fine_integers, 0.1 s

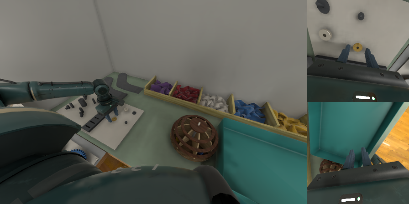R 349 -343 1031, 0 0 -100, -81 -59 -1, 21. L 342 414 852, 0 0 -100, -100 1 0, 45. Base. Head 26 43. Camera 104 36 1325, 66 32 -68, 44 -90 0
34904,-34335,103145,-27981,14169,-44,2136,34225,41395,85190,22036,-22368,6,4510,0,0,0,4516,7496

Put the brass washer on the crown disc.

34895,-34322,103173,-27992,14173,-41,2136,34268,41305,84889,22040,-22368,10,4510,3,0,-1,4500,7468
